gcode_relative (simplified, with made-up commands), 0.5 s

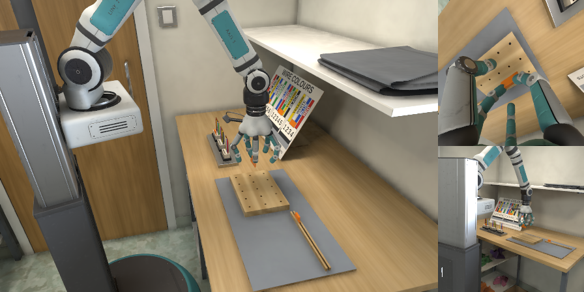R 487 -194 127, 0 -1 -100, 97 -25 0, 94, tips 0 -54 147, 17 -5 147, 33 45 147, -32 45 146, -17 -5 147. Base. Camera 23 -912 630, 37 80 -48, 90 -44 -4

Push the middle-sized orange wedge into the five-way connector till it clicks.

G91 G1 X4.5 Y115.0 Z18.1 A0.0 B-0.2 C-0.2 S93.5
